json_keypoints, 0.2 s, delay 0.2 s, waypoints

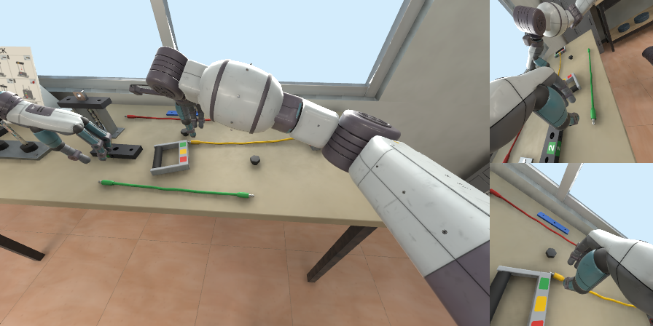R 810 160 75, 1 0 -100, 99 -10 1, 34, tips 21 30 153, 30 85 154, 6 85 154. L 646 416 95, 4 -12 -99, -22 97 -13, 27, tips 22 -35 153, 30 -82 154, 6 -81 154. Base. Camera 257 -3 440, 71 -2 -71, -3 -100 0
{"right": {"points": [808.1, 160.6, 194.7, 782.7, 163.2, 74.4, 836.4, 157.6, 75.0], "thumb": [21.1, 30.5, 153.5], "index": [29.5, 84.7, 154.4], "middle": [6.0, 85.0, 154.5]}, "left": {"points": [640.4, 431.1, 214.3, 640.5, 438.6, 92.3, 650.8, 393.7, 98.4], "thumb": [21.7, -34.5, 152.8], "index": [30.1, -81.5, 154.3], "middle": [5.7, -81.4, 154.1]}, "base": [0.0, 0.0, 0.000]}

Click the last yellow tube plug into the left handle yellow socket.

{"right": {"points": [808.0, 164.7, 183.7, 783.5, 167.1, 63.3, 835.9, 161.7, 64.1], "thumb": [21.1, 32.5, 153.5], "index": [29.5, 85.0, 154.4], "middle": [5.9, 85.5, 154.7]}, "left": {"points": [640.9, 431.0, 214.0, 640.7, 439.5, 91.8, 651.4, 392.5, 98.2], "thumb": [21.7, -32.5, 152.8], "index": [30.1, -83.5, 154.3], "middle": [5.7, -83.4, 154.1]}, "base": [0.1, -0.2, -0.001]}
